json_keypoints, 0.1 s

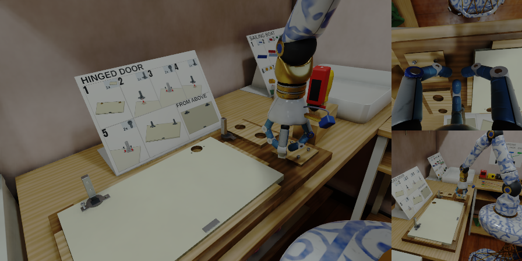R 384 -208 72, 0 0 -100, 59 81 0, 20, tips 0 -18 132, 16 9 132, -16 9 133. Base. Camera 136 256 416, 69 -54 -48, -65 -76 -9
{"arm": {"points": [384.0, -208.1, 191.5, 372.6, -224.2, 71.5, 396.3, -191.7, 71.6], "thumb": [0.0, -18.2, 132.4], "index": [15.9, 8.7, 132.4], "middle": [-15.7, 9.0, 132.6]}, "base": [0.0, 0.0, 0.000]}

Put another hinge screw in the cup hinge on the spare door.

{"arm": {"points": [372.4, -244.4, 183.3, 360.6, -261.2, 63.4, 384.7, -229.4, 63.2], "thumb": [0.0, -18.3, 132.5], "index": [16.4, 9.3, 132.3], "middle": [-15.5, 8.7, 132.5]}}
